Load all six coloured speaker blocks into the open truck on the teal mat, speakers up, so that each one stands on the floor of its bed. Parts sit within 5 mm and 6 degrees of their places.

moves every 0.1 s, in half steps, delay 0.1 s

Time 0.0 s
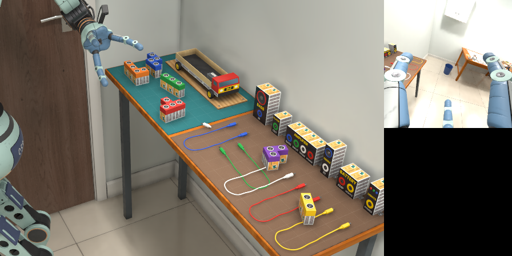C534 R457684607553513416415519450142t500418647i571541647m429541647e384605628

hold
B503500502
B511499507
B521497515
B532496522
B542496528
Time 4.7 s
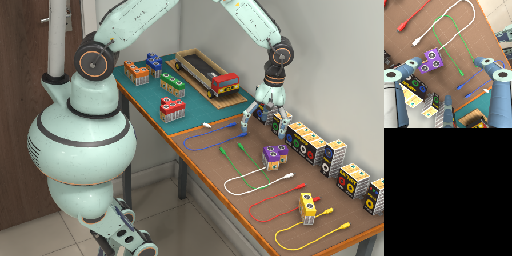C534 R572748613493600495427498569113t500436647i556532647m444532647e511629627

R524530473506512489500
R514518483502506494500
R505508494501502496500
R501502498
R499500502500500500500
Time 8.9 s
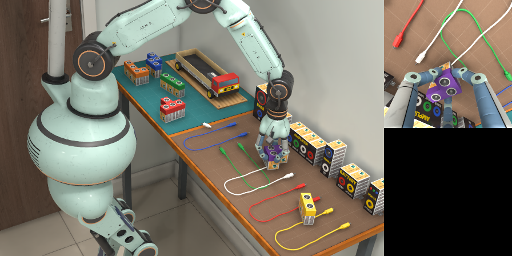C534 R576766607500600500434500575046t500478647i514508647m453527646e518638622

R496446505500502500500
R484426523500506500500
R467420548500512500500
R451432576500522500500
R437452596502530501500
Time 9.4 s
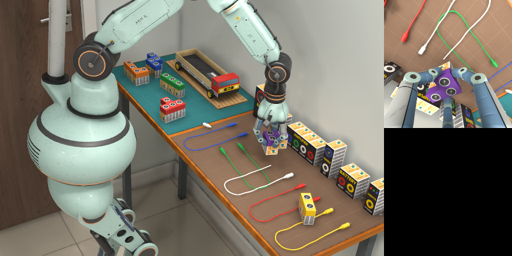C534 R570748617501600499442501581046t500478647i514508647m453527646e507625628

R432470606502534501500
R429484610502536501500
R429490612502538501500
R433492610502538501500
R437492616502538501500
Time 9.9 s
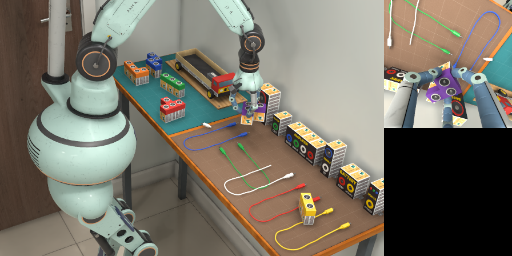C534 R553743644501600499469501595046t500478647i514508647m453527646e492615641

R443492618502536501500
R448492622503538502500
R452492623503538502500
R459492623502538501500
R463492628502538501500
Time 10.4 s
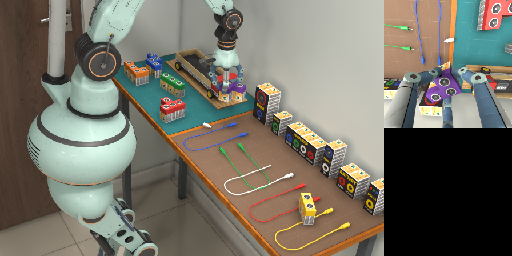C534 R538741676500600498504502600046t500478647i514508647m453527646e485613653

R469492631503538500500
R473492629503536500500
R474492630502536501500
R476496624502532501500
R479502611502524501500
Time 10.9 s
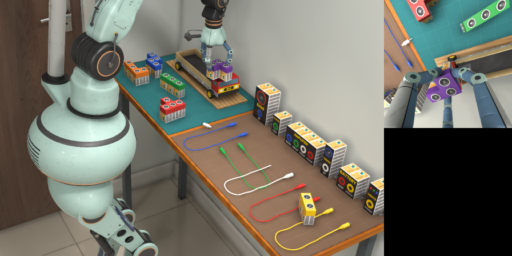C534 R530739711500600497538503592046t500478647i514508647m453527646e484618668

R484506592503514500500
R489512563503506500500
R494518533
R497514513
hold
